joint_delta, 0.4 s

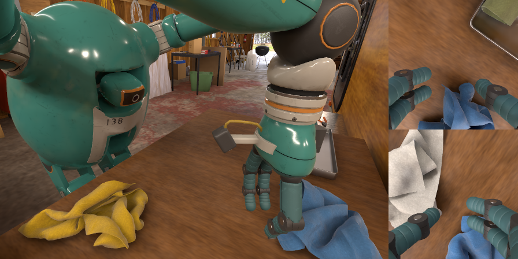R joints 131 49 -114 75 122 -71 -86, 593 -151 914, -1 0 -100, -61 79 1, 29, tips 0 -24 146, 12 23 147, -12 23 147. L joints 128 46 -110 78 -63 70 82, 580 110 899, 0 0 -100, 84 55 0, 48, tips 0 33 145, 12 -32 146, -12 -32 146. Torso joints 413. Base. Camera 618 -393 1138, -47 78 -41, 85 53 3

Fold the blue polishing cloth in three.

R473459536452480485374499t500501500i500500500m500499500 L507469488481511490635483t500492500i500509500m500509500
